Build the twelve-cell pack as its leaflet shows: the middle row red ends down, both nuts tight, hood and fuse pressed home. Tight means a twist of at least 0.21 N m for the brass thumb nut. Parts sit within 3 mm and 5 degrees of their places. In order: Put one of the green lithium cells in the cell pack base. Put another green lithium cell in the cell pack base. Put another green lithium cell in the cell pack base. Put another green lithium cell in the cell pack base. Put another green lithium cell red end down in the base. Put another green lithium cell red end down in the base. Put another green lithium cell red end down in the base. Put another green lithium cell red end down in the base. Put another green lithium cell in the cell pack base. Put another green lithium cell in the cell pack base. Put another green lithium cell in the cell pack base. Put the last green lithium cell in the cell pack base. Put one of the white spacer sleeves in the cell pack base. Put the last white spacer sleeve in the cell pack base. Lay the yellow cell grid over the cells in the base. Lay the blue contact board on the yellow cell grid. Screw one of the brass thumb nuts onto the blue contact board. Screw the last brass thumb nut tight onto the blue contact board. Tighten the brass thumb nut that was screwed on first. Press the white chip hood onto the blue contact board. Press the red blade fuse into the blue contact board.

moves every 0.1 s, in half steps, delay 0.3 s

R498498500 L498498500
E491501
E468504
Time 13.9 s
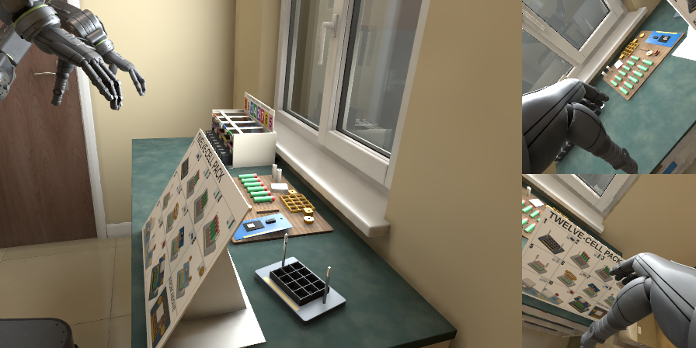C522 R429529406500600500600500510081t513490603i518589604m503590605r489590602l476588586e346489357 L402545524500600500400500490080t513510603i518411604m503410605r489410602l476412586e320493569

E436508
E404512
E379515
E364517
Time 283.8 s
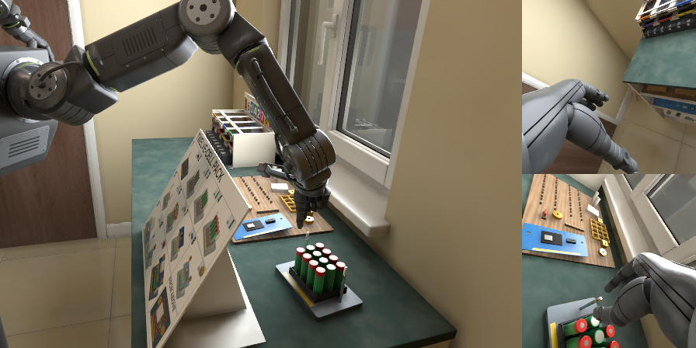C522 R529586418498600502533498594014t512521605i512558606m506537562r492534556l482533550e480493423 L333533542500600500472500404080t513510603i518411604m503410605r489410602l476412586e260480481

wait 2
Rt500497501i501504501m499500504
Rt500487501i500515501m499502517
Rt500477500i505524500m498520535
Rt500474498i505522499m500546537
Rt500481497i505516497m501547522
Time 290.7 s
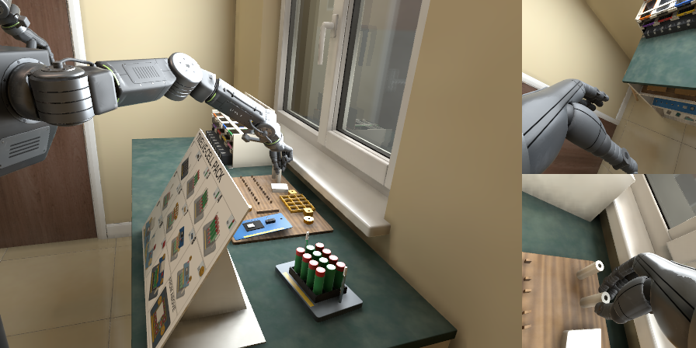C522 R524606536515599492545500589012t513526605i520551606m505551605r492534556l482533550e451527487 L333533542500600500472500404080t513510603i518411604m503410605r489410602l476412586e260481481

Rt501511497m500499499l500500498
Rt501508498m500498499r500500497
Rm500497499l500500498
Rr500500498l500500498
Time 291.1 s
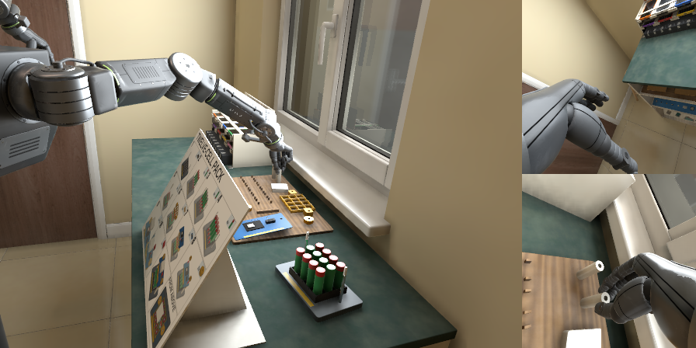C522 R524606536515599492545500589010t513527604i520549606m505549605r492534555l482533549e451527487 L333533542500600500472500404080t513510603i518411604m503410605r489410602l476412586e260481481

Rr500500498
Rr500500498l500501498
Rr500501498
Rl500501498
Rr499501499
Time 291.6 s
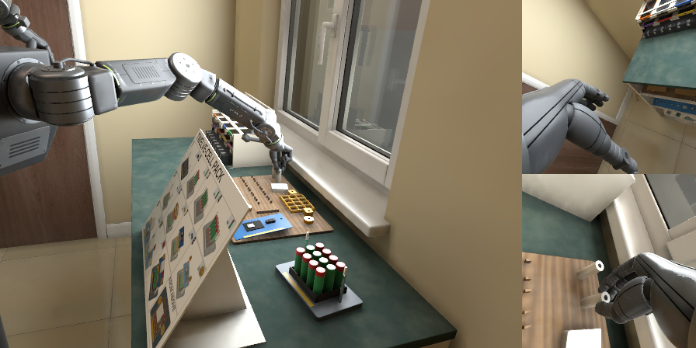C522 R524606536515599492545500589010t513527604i520550606m505549605r492534551l482533546e451527487 L333533542500600500472500404080t513510603i518411604m503410605r489410602l476412586e260481481

hold
hold
R497500497
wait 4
R499482498
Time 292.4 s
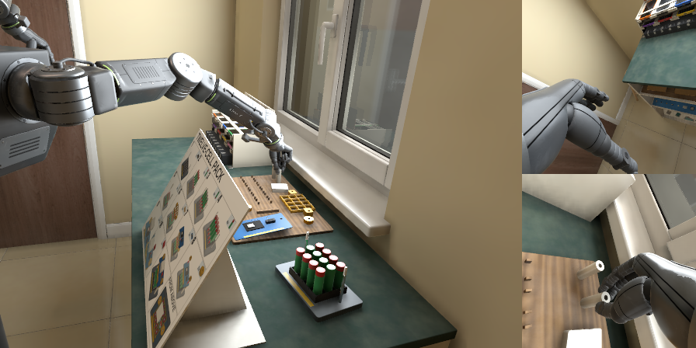C522 R523606536515599492545500589010t513527604i520550606m505549605r491535549l482534544e451527487 L333533542500600500472500404080t513510603i518411604m503410605r489410602l476412586e260481481

R500464494
R502442478500502500500
R507430454500506500500
R511424426500512500500
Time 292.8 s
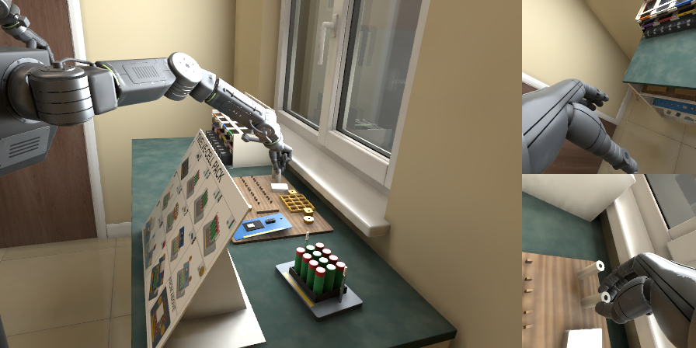C522 R523606536515599492545500589010t513527604i520550606m505549605r491535549l482534544e450527487 L333533542500600500472500404080t513510603i518411604m503410605r489410602l476412586e260481481

R514426400500516500500t502509498i499495499m500497499r500501499
R517438380500516500500t502510497i499494498m500496498l500500499
R519452366500516500500r500501498l500501499e508426473
R521464358498516501500t501509497e516436467
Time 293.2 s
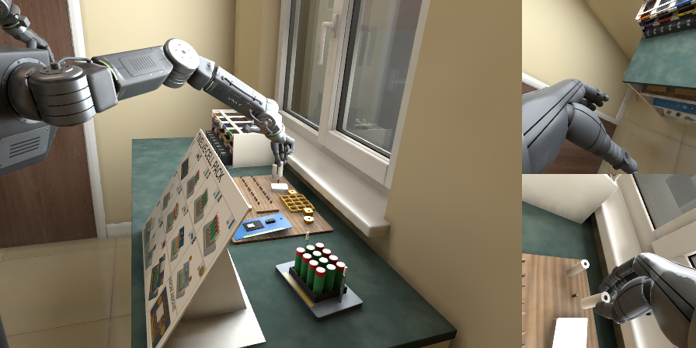C522 R524596531515599492548500588010t513527604i520550606m505549605r491535549l482534544e449517487 L333533542500600500472500404080t513510603i518411604m503410605r489410602l476412586e260481481

R522472357498516501500e522446465
R523476355499516502500e525454463
R523478355500516500500e527460462
R521480354500516500500e530468461
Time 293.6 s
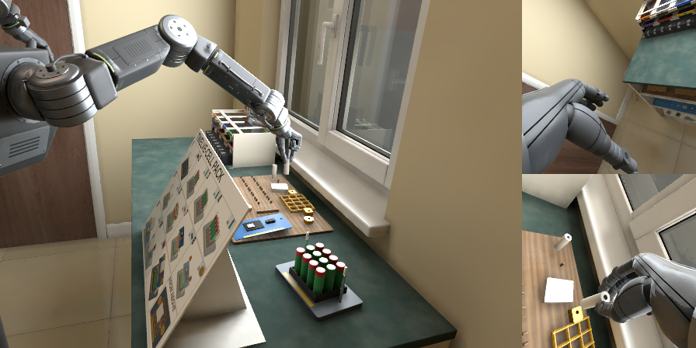C522 R528587511515598491555499583009t513528604i521549606m506549605r491536548l481535543e449505483 L333533542500600500472500404080t513510603i518411604m503410605r489410602l476412586e260481481

R521482354498516499500e533472457
R521486354498516501500
R523486355499514502500
R522490357499514502500
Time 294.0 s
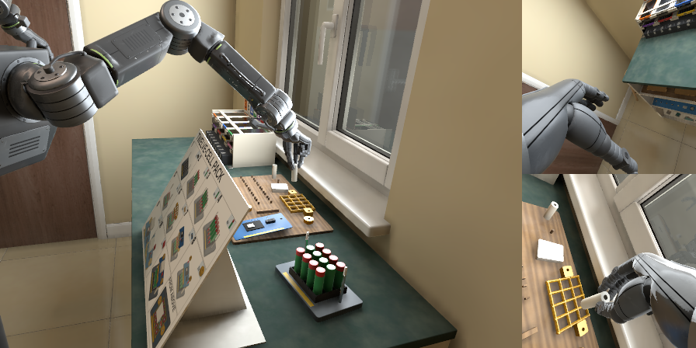C522 R532584489514599490562499578009t513528604i521549606m506549605r491536547l481535543e453498477 L333533542500600500472500404080t513510603i518411604m503410605r489410602l476412586e260481481

R522492357500514500500t501508498i498495498m499498499e546492447
R522494357498514499500t501507498e549496443
R523494355500514500500i499495499r500500501l501499501e551498438
R523496355500512500500e552504436
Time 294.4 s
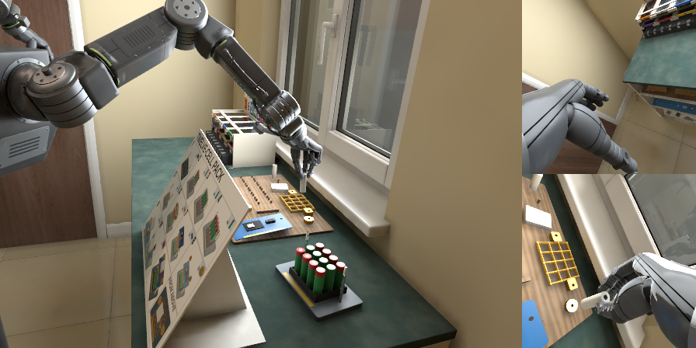C522 R535581466512599489568500573009t513528604i521549606m506549605r491536547l481535543e459495470 L333533542500600500472500404080t513510603i518411604m503410605r489410602l476412586e260481481

R520498356500512500500t502508497i499494498e550510433
R520500356498512499500t502509497m500497499r500500499e549514431
R520500356498512499500l500501499
R522498357500514500500t501509498i498493498
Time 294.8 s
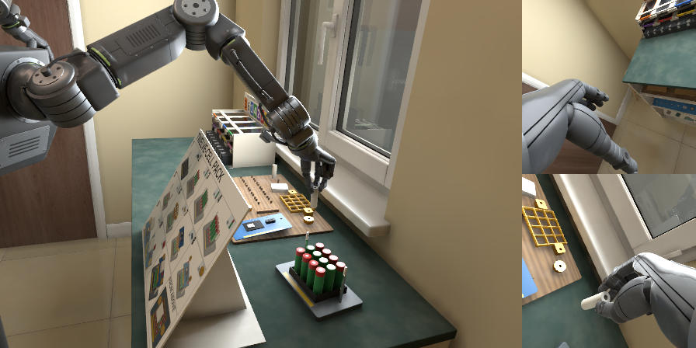C522 R539581443511599488573500568009t513528604i520550606m505549605r491536548l482535544e468494460 L333533542500600500472500404080t513510603i518411604m503410605r489410602l476412586e260481481

R522500358500514500500
R520502362500514500500
R519504368499514498500e536530425
R516506384499514498500e530530432
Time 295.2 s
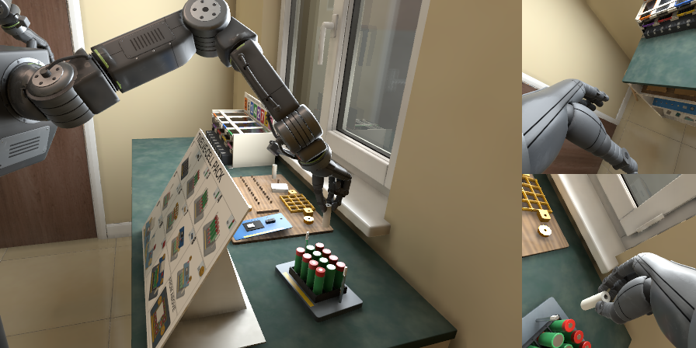C522 R543581420510599487578500563009t513528604i520550606m505548605r491536548l482535543e475497449 L333533542500600500472500404080t513510603i518411604m503410605r489410602l476412586e260481481

R513506404499514498500e523524442
R507504438
R502502465
hold
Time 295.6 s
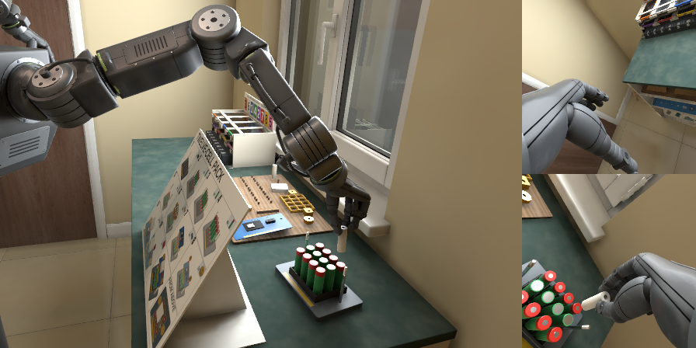C522 R547581399509599487582500557009t513528604i520550606m505548605r491536548l482535543e482502436 L333533541500600500472500404080t513510603i518411604m503410605r489410602l476412586e260481481

hold
hold
hold
R499500498510500503500
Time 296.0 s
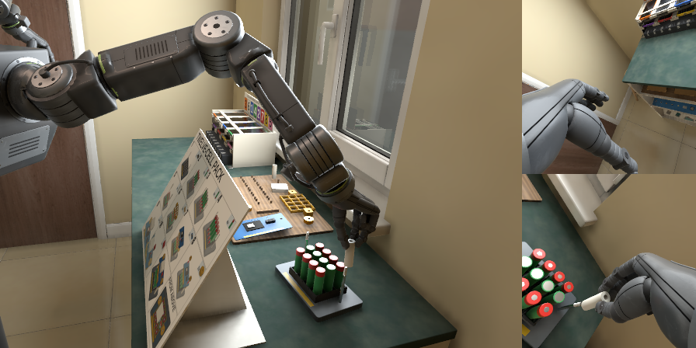C522 R548582392509599486585500553009t513528604i520550606m505548605r491536548l482535543e483504432 L333533541500600500472500404080t513510603i518411604m503410605r489410602l476412586e260480481

R499504498517500505500
R499508496519500505500
R499514496515500504500
R499520498510502503500
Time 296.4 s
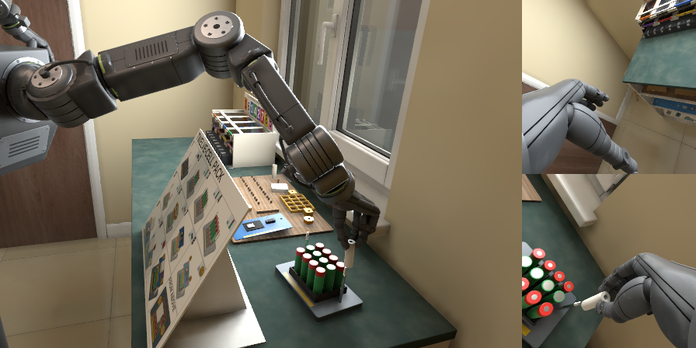C522 R548582391509599488585499553009t513528604i520550606m505548605r491536548l482535543e484504431 L333533542500600500472500404080t513510603i518411604m503410605r489410602l476412586e260480481

R499528498
R496546499m501498500
R499570498502500501500m500498499
R499582498
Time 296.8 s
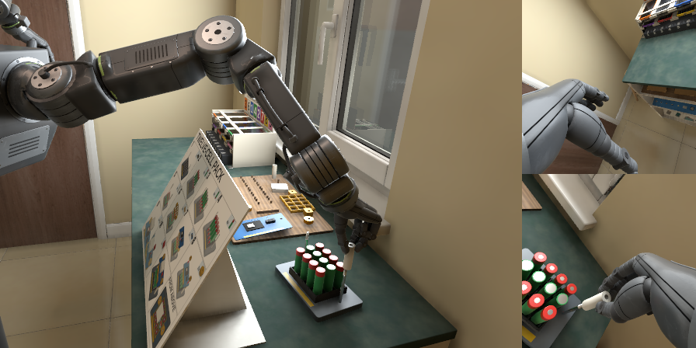C522 R548585391506600496585497553008t512528604i520550606m505548604r491536548l482535543e485506427 L333533541500600500472500404080t513510603i518411604m503410605r489410602l476412586e260480481

R499586498
R499574498
R496558499
R498534499
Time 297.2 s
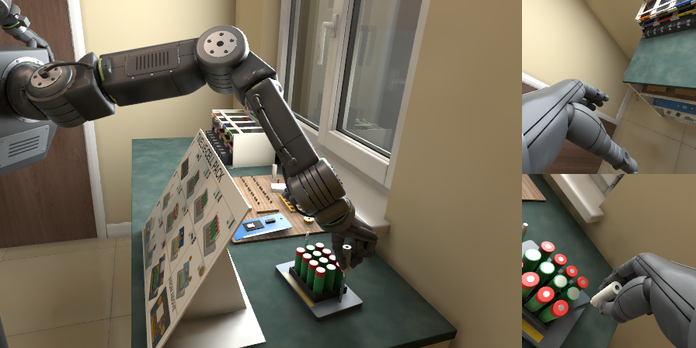C522 R548595391506600497585497553007t511529604i520550606m505546604r491536548l482535543e486510424 L333533542500600500472500404080t513510603i518411604m503410605r489410602l476412586e260480481

hold
R498504499
hold
hold
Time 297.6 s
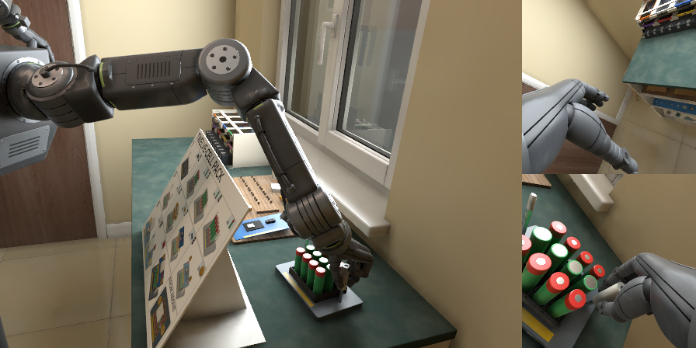C522 R548604391506600497585497553007t511529604i520550606m505546604r491536548l482535543e487515420 L333533542500600500472500404080t513510603i518411604m503410605r489410602l476412586e260480481

hold
Rt504508498i499492497
hold
hold
R496498501
